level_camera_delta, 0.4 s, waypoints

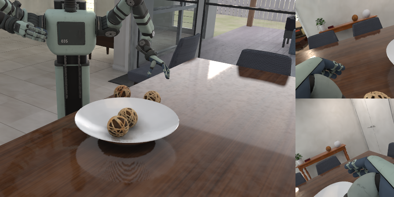R -390 263 1288, 92 29 26, 29 -6 -96, 81, tips 13 -10 103, 18 89 104, 3 90 105, -11 90 102. L 77 512 1582, -7 81 -58, -94 14 31, 81, tips 13 10 103, 18 -89 104, 3 -89 105, -11 -90 102. Camera 669, 2 37 93, 100 -5 0

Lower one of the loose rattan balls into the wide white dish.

R500500500500500500500 L489528501506503498500
